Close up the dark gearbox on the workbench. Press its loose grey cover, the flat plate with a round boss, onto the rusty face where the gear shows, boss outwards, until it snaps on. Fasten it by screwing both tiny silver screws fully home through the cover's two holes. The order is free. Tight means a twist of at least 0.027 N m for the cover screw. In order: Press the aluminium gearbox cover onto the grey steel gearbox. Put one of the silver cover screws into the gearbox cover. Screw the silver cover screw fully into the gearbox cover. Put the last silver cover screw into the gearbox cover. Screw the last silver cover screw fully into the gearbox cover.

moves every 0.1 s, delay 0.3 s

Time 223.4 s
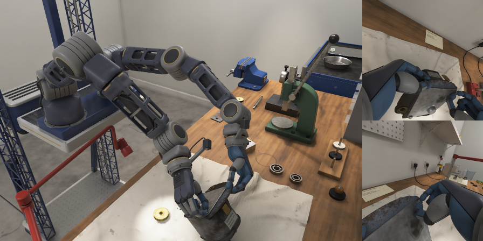C533 R512639364559571462467477408001t515529590i516549592m506536562r492534555e431564428 L530637384441528424431434529000t514466604i518454605m505454605r491454602e494595496

R499499502532538478500t501507496i501492496
R500499502532538478500m500500497r500500497
R501499502532538479500t501508497i502492496m500500497 L496506499
R501499502532538479500r500500498 L496505499
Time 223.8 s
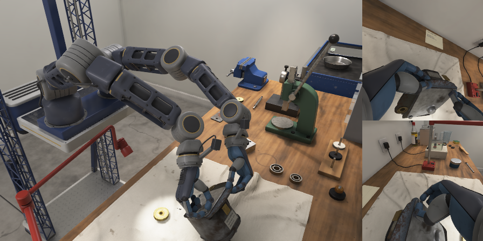C533 R513639364559571461425530442001t514529590i515549592m506536561r492534554e433571425 L530637383441528424431434529000t514466604i518455605m505454605r491454602e494595496

R500499502532538479500m500500497r500500498
R500499501531536480500t501505498i501493497
R500499501523527485500t500502499i500498499m500500501r500500501
R500499501513517491500t500499500i499501500
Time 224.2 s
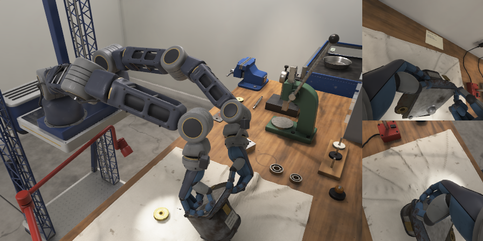C533 R513639364559571461427568513001t515529590i516549592m506536557r492534552e436583421 L530637384442528424431434529000t514466604i518454605m505454605r491454602e494595496

R500499501503505497500t500496500i499504500
R499499501495494503500 L496505499
R498499501483479511500
R498499501473467518500t500499500i499502500m500500501r500500501
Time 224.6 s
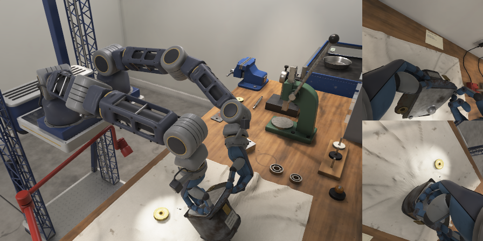C533 R513639364559571461453569555001t515529590i516549592m506536558r492534552e436589419 L530637383442528424431434529000t514466604i518454605m505454605r491454602e494595496

R498499500468463521500m500500503r500500502
R498499500468462521500t500501500
R498499500468462521500m500500503r500500502
R498499500468462521500e495476509
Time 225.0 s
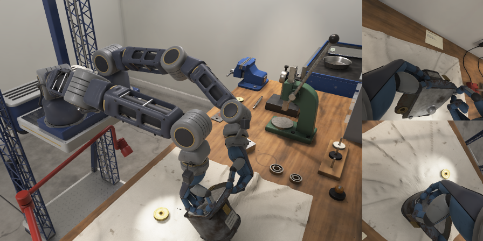C533 R513639365559571462427567513006t515525590i515553592m506536558r492534553e435580422 L530637383441528424431434529000t514466604i518455605m505454605r491454602e494595495

R499499500469462521500r500500501
R499499500469462520500r500500501
R499499500468462520500
R499499500470464519500t500504500i501494499e497490505
